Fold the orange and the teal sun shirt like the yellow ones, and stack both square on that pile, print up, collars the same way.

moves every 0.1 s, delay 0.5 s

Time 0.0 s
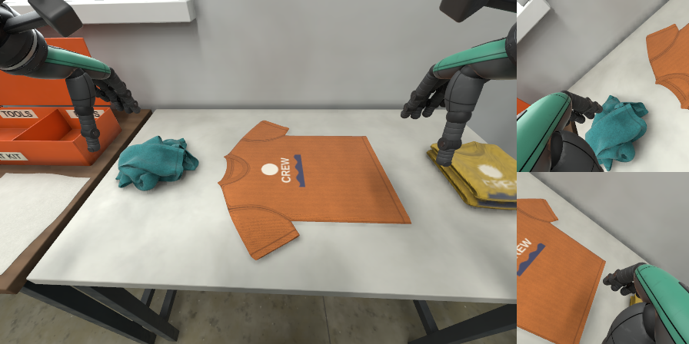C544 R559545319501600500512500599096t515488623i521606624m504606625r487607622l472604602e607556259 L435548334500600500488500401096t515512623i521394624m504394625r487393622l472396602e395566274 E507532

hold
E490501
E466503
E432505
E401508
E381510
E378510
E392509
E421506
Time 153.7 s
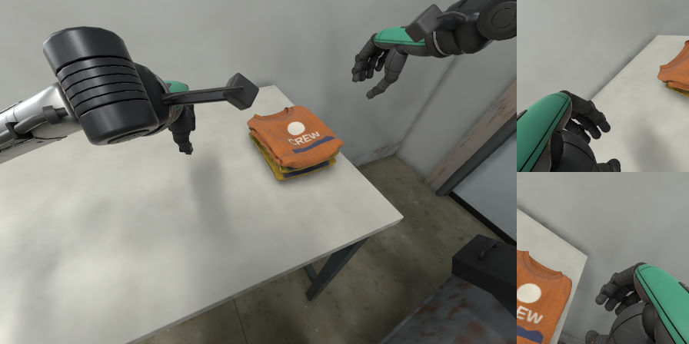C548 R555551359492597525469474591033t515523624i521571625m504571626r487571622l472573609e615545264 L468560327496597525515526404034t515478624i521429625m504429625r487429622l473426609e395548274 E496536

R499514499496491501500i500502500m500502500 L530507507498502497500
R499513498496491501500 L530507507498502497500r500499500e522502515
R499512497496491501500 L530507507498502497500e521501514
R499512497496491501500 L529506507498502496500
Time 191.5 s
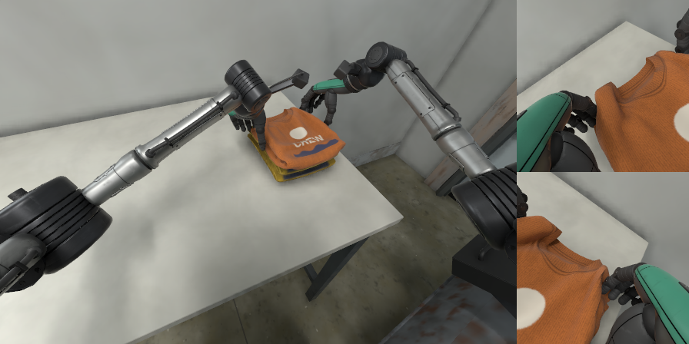C548 R541589385485598490446500584065t515506624i521586625m504587625r487587621l473588609e581557289 L499589365517598505528500404067t515495625i521413626m504413625r488412622l472414609e433563286 E496536

R506498503t500496500i500503500m500499500r500503500l500504500 L495499497t500493500i500504500m500503500r500506500l500506500
R505498502 L496499498t500501500i500501500m500501500r500502500l500503500
R503499501i500508501 Lt500499500l501500500
Lt500501500i500498500m500499500r500497500l500496500
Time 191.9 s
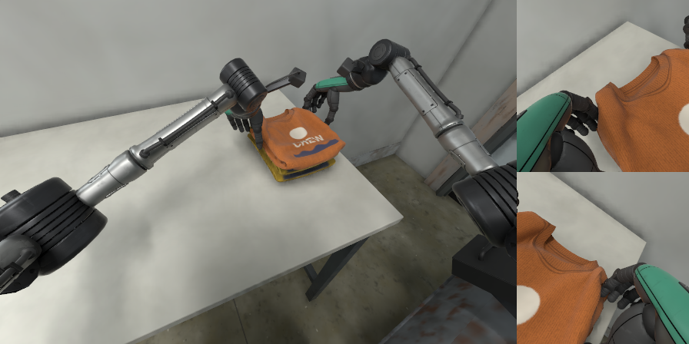C548 R543589385485598490446501584052t515515624i521580625m504584625r487580621l473582609e581556290 L496589365517598505528500404060t515492625i521417626m504417625r488416622l472414609e431563285 E496536

hold
R501499500 L499499499
R504499501 L496499498
R506498502 L493498496
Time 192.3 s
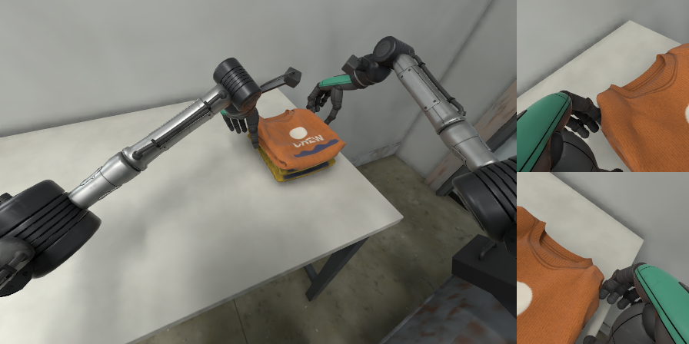C548 R545588386485598489446501584055t515513624i521582625m504583625r487583621l472586609e581555291 L495588364517598505528500404057t515490625i521418626m504418625r488419622l472418609e430564285 E496536

R507498503 L492498496
R507498503 L492498496
R507497503501500500500 L493498496
R507498503 L493498496
R508498503 L492498496
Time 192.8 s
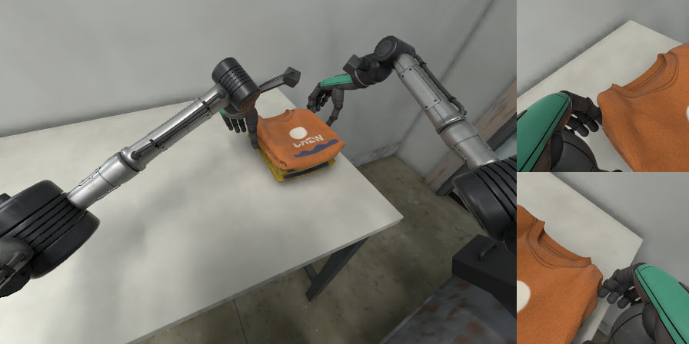C548 R546588387485598489446501584057t515511624i521583625m504583625r487583621l472586609e580554291 L494588363517598505528500404058t515490625i521417626m504417625r488417622l472415609e428564284 E496536

R507496502501501500500 L492497495500500501500
R506488499503502500500 L493491492502500502500
R506482495505503499500 L493485490503501504500
R506480493506503499500 L494482488503501504500
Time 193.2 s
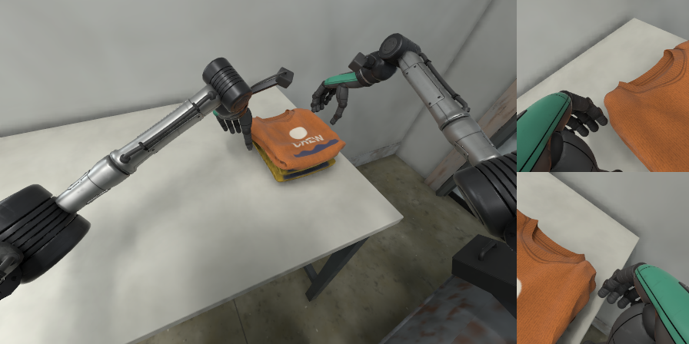C548 R550587388485598490446500584057t515511624i521583625m504583625r487583621l472586609e580553292 L491587362517598505528500404058t515490625i521417626m504417625r488417622l472415609e425565283 E496536

R506480493505503500500 L494482488503501504500
R505480493505503500500 L494483489504501504500
R505479494505503500500 L494483489504502504500
R505480494505503500500 L494483489503501504500
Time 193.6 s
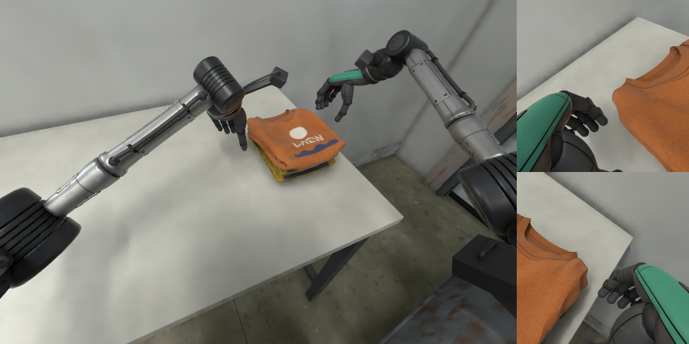C548 R552584389485599493448498585057t515511624i521583625m504583625r487583621l472586609e584553290 L487585359515599507528502404058t515490625i521417626m504417625r488417622l472415609e422564282 E496536

R504480491505504500500 L493484488503501504500
R501481484505504500500 L491486484503502504500e487494497
R498482479504504499500 L489488481503502503500
R496483476503504499500 L489488480502502503500
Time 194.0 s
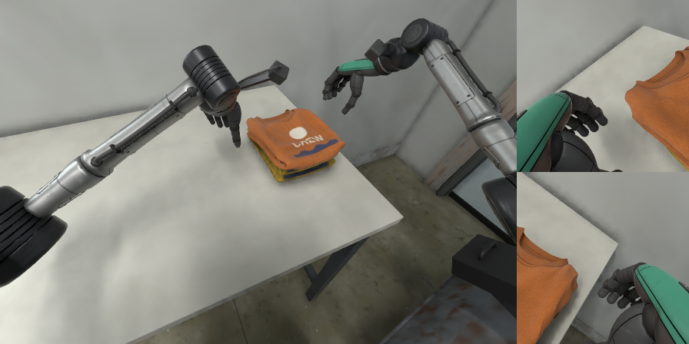C548 R555575386486599503452491587057t515511624i521583625m504583625r487583621l472586609e590555286 L484577354509599512525510404058t515490625i521417626m504417625r488417622l472415609e418563282 E496536

R495483476503504500500 L489489480502502503500
R496483476504503499500e517497485 L489489480502502503500
R496483476503503499500 L489489480502501503500
R496482476503504500500 L489488480502502503500
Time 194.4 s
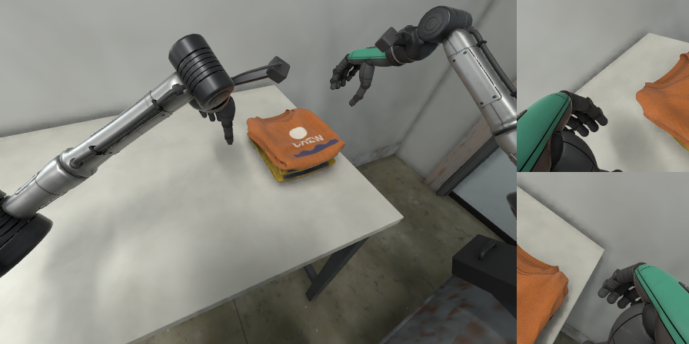C548 R556567381487598511457484589057t515511624i521583625m504583625r487583621l472586609e597556280 L480570348504598517522516404058t515490625i521417626m504417625r488417622l472415609e413561280 E496536

R496483476503504499500 L489488480502502503500
R496483476503504499500 L489489480502502503500
R497485479503503499500 L490490483502501503500
R498492488502502500500 L494494491
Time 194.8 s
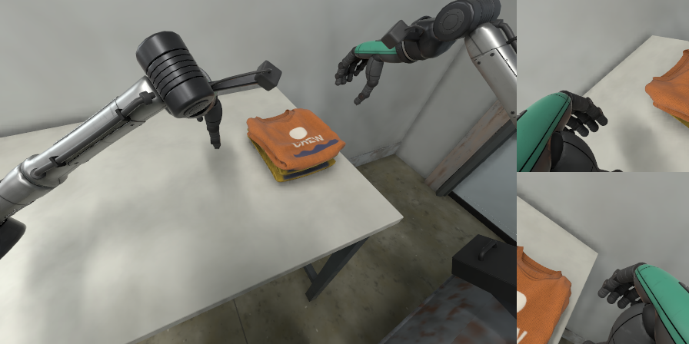C548 R554560371489598518462479590057t515511624i521583625m504583625r487583621l472586609e604555274 L476566340500598521519521404058t515490625i521417626m504417625r488417622l472415609e407560278 E496536

hold
R500500501
hold
hold
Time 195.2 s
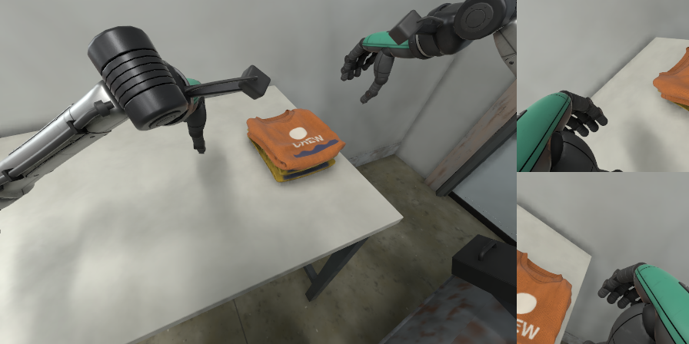C548 R552552362491597524468475591057t515511624i521583625m504583625r487583621l472586609e609554269 L471561332497597525515525404058t515490625i521417626m504417625r488417622l472415609e402559275 E496536

R500499499
R501499499 L500499499
L500499499
hold
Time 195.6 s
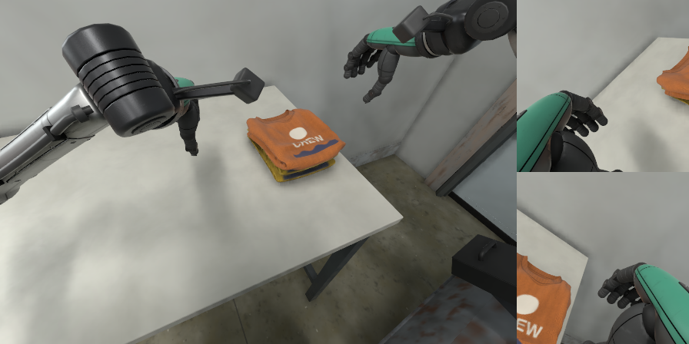C548 R552551360492596525469474591057t515511624i521583625m504583625r487583621l472586609e610554268 L470560330496597525515526405058t515490625i521417626m504417625r488417622l472415609e402559275 E496536

hold
B500501501
B498506504
B496515510
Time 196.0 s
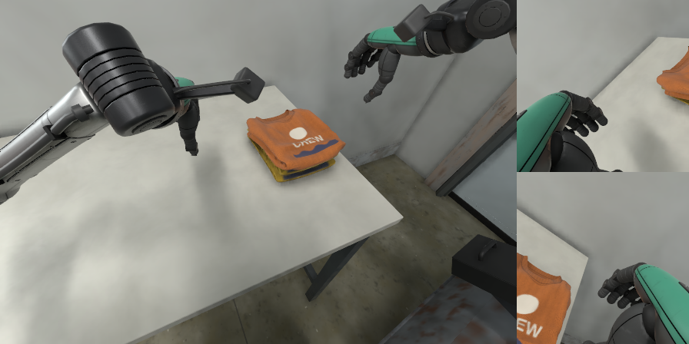C548 R552551360492597525469474591057t515511624i521583625m504583625r487583621l472586609e610554268 L470560330496597525515526405058t515490625i521417626m504417625r488417622l472415609e402559275 E496536

B494524516
B492532522
B489539528
B487546532
B486550535
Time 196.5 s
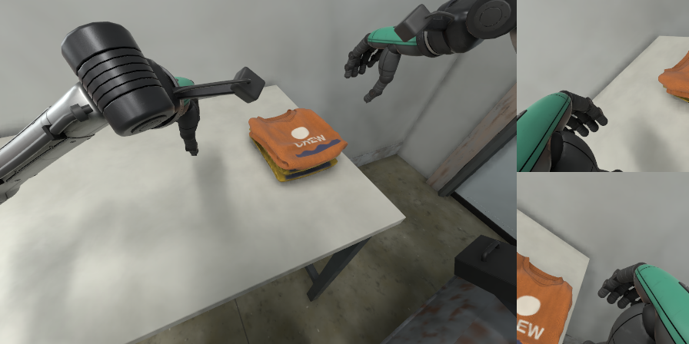C548 R552551360491597525469474591057t515511624i521583625m504583625r487583621l472586609e608554268 L469560330495597525515526405058t515490625i521417626m504417625r488417622l472415609e401559275 E496536

B485553537
B484555538
B484556538
B485554537
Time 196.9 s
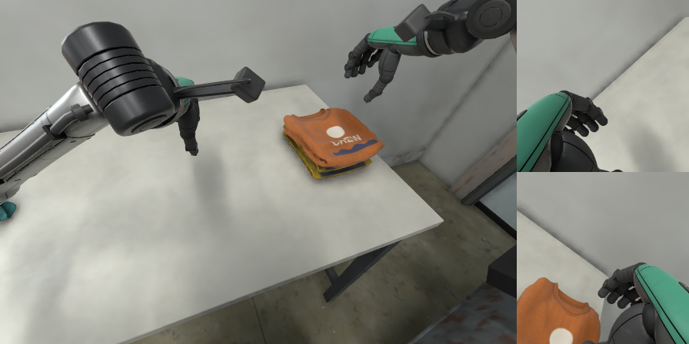C548 R552551360491597525469474591057t515511624i521583625m504583625r487583621l472586609e609554268 L470560330496597525515526405058t515490625i521417626m504417625r488417622l472415609e402559275 E496536

B486550535
B487545532
B489538527
B491531522
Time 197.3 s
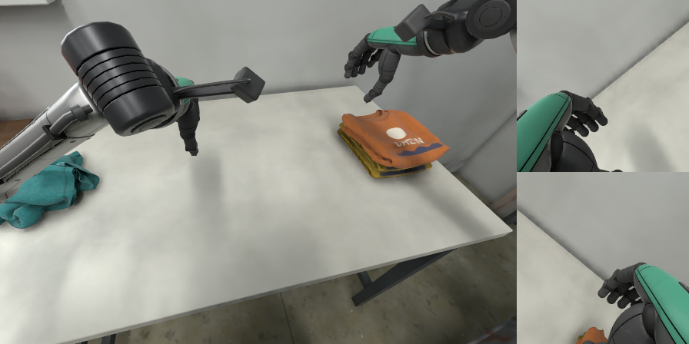C548 R552551360492597525469474591057t515511624i521583625m504583625r487583621l472586609e610554268 L470560330496597525515526405058t515490625i521417626m504417625r488417622l472415609e402559275 E496536

B494523516
B497514509
hold
hold
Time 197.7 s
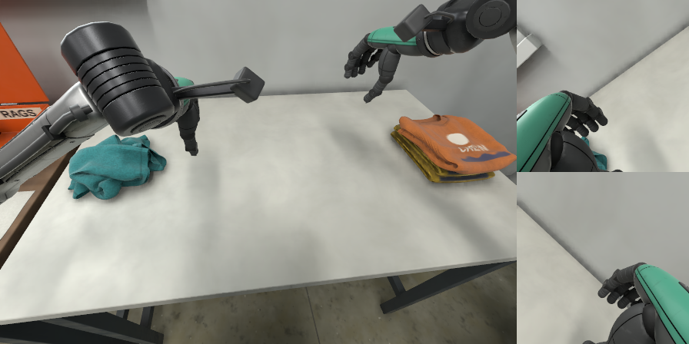C548 R552551360492597525469474591057t515511624i521583625m504583625r487583621l472586609e611554268 L470560330496597525515526405058t515490625i521417626m504417625r488417622l472415609e403559275 E496536

hold
hold
hold
hold
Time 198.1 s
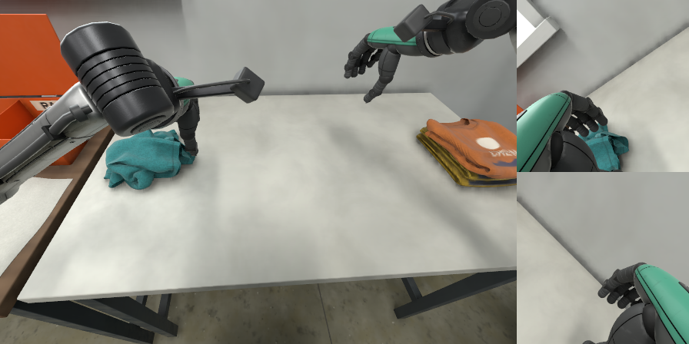C548 R552551360492597525469474591057t515511624i521583625m504583625r487583621l472586609e611554268 L470560330496597525515526405058t515490625i521417626m504417625r488417622l472415609e403559275 E496536

hold
R489504500500495500500t500502500i500499500m500499500r500499500l500499500 L494501505499502500500t500499500i500501500m500501500r500501500l500502500
R477509499499490499500t500506500i500495500m500495500r500495500l500495500 L487502510497503500500t500495500i500505500m500505500r500505500l500505500
R471511499499488499500 L483503512497504500500l500505500
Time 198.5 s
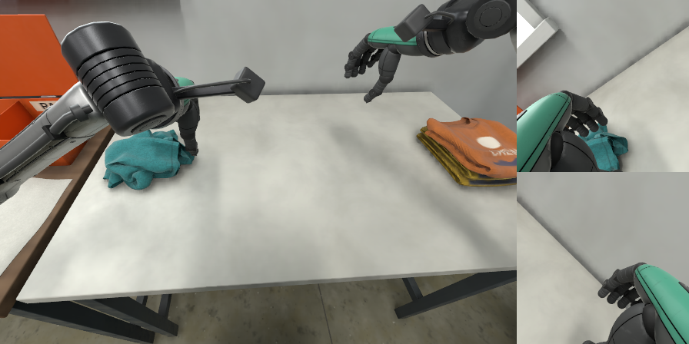C548 R552551360492597525469474591057t515511624i521583625m504583625r487583621l472586609e610554268 L470560330496597525515526405058t515490625i521417626m504417625r488417622l472415609e402559275 E496536

R472510500500488499500t500505500i500495500m500495500r500495500l500496500 L483503512497504500500i500505500m500505500r500505500l500505500
R473510499500488499500t500501500i500499500m500499500r500496500l500496500 L484502511497504500500t500496500i500504500m500504500r500504500
R473510499499489500500t500507499i500496499m500498499 L485502511497504500500t500496500
R473511499499489500500t499500500i500499500m500499500 L484502511497504499500t500495499i500503500m500501500
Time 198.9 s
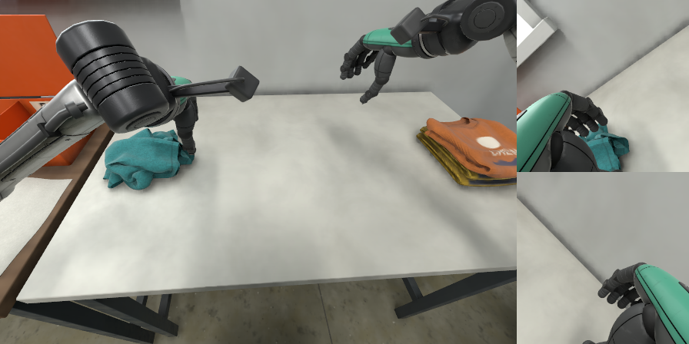C548 R547553360490597523462475589054t515513624i521581625m504582625r487582621l473584609e608555270 L467560332496597523513524404055t515489625i521418626m504419625r488418622l472417609e400559273 E496536

R473511500499488500500t500507499i500495500m500497500 L484503512497504499500t500498500i500501500
R473510500499488499500t500498500i500500501m500499500 L484503512497504500500
R473510499500489499500t500505500i500498500 L485503512497504500500
R472511499500489500500t500497501i500501500 L484502511498504500500
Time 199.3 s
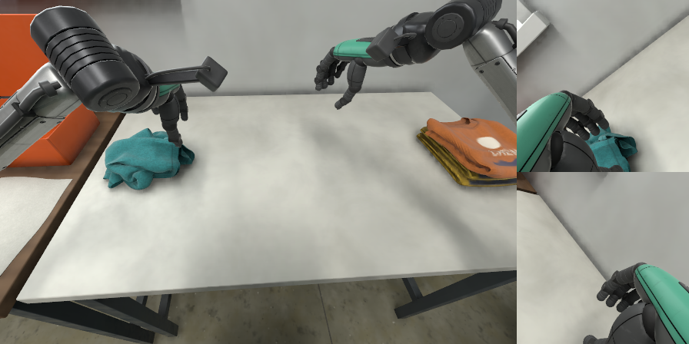C548 R535558359488597521447476581044t515518624i521577625m504577625r487576621l473578609e603558274 L460562337497598519507519402044t515484625i521424626m504425625r488424622l472422609e395558269 E496536

R472511499499488500500 L484502511498504500500
R472510499499488499500m500500501 L484503512497504500500
R473509500500489499500 L484503512497504500500
R473510500500489500500 L484502511497504500500
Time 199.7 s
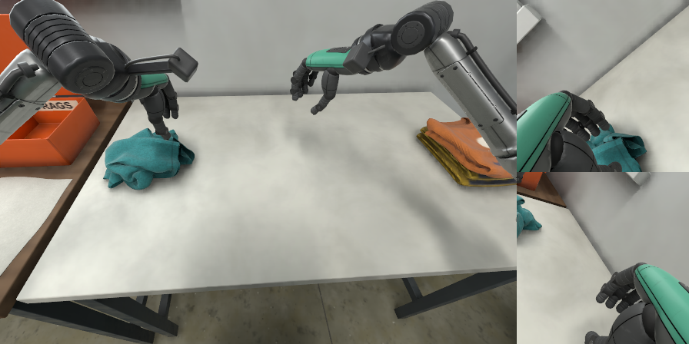C548 R523562359486598517433478571039t515521624i521574626m504575625r487576621l472578609e597560279 L453563342499599514501514401042t515482625i521425626m504425625r488424622l472422609e392557267 E496536

R473510499499488500500 L485502511497504500500
R473510499499488500500 L485502512497504500500
R472510500500489499500 L484503512497504500500
R472511500500489499500 L484503511497504500500
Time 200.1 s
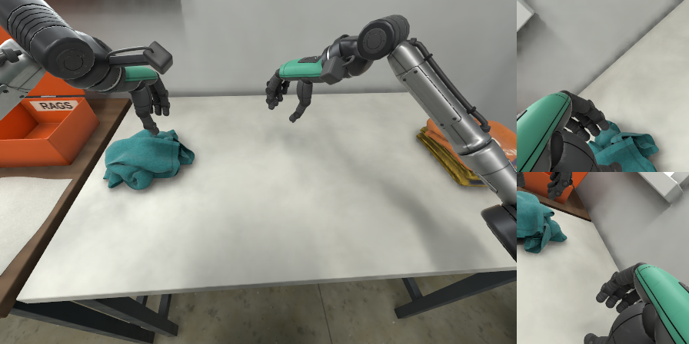C548 R511567359484598513421480558041t515519625i521575625m504576625r487576621l472578609e589562284 L446565347499600510495510401042t515482625i521425626m504425625r488424622l472422609e390556265 E496536

R472511499499488500500 L485502511498504500500
R473510499499488500500 L485502512498504500500
R475510499500489499500 L486502511497504500500
R484505500 L491501507
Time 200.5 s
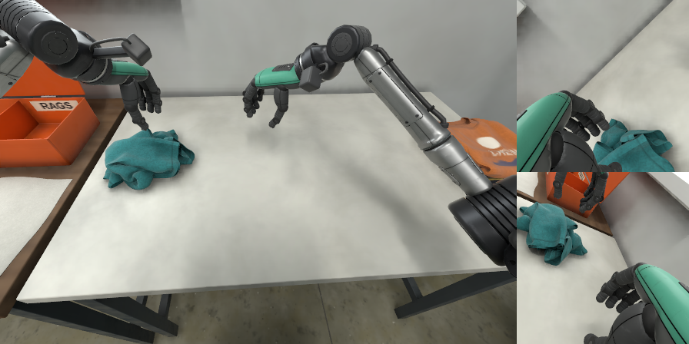C548 R499572359483598509412481544041t515519625i521575625m504576626r487576621l472578609e580562288 L439566352500600505488505401042t515482625i521425626m504425625r488424622l472422609e390555265 E496536

R495501500500498500500
hold
hold
L505510491503497500500e492503489
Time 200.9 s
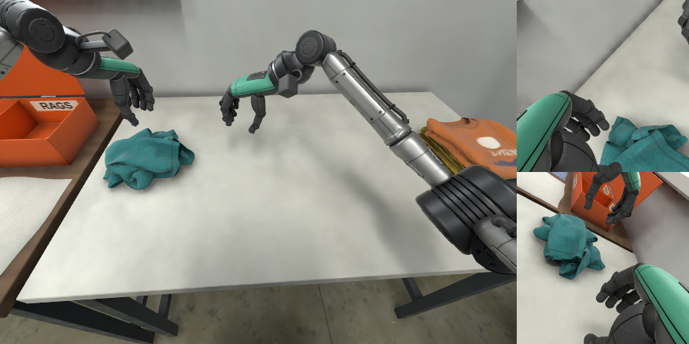C548 R487577359483598505405483528041t515519625i521575625m504576626r487576621l472578609e569562292 L433567357500600500482500402042t515482625i521425626m504425625r488424622l472422609e391554267 E496536

L509520483505493500500
L512524478506492499500
L513523479506492499500
L513523479506492499500
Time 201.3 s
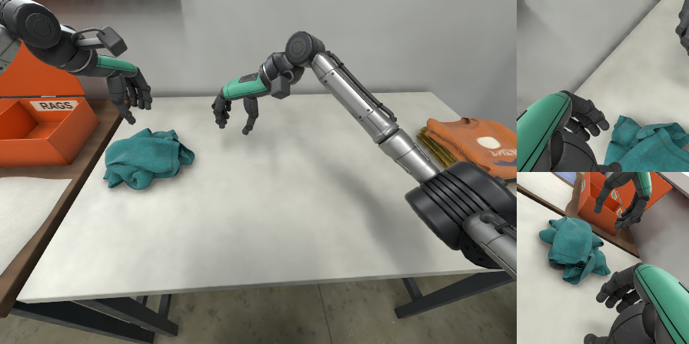C548 R486577359483598504405483526041t515519625i521575625m504576626r487576621l472578609e568562292 L432567358500600500482500402042t515482625i521425626m504425625r488424622l472422609e391554267 E496536

R500500500 L512523481506493499500
L508519486505494500500
L505515491503495500500
L504513494503496500500
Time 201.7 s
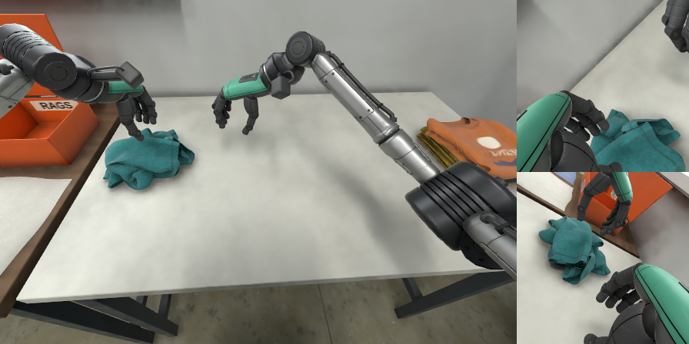C548 R486577359483598504405483526041t515519625i521575625m504576626r487576621l472578609e568562292 L437576350500600509493509401042t515482625i521425626m504424625r488424622l472422609e386558258 E496536

L504513494503496500500
L503512494503496500500
L503511494502497500500
L502507496501498500500
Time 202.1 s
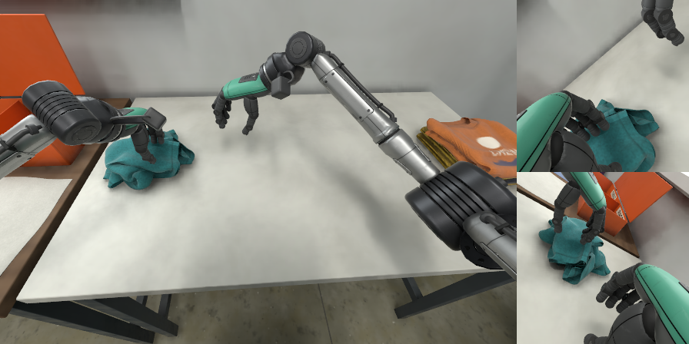C548 R486577359483598504405483526041t515519625i521575625m504576626r487576621l472578609e568562292 L441585344500599516502516401042t515482625i521425626m504424625r488425622l472422609e384562252 E496536

L501502499
hold
hold
hold
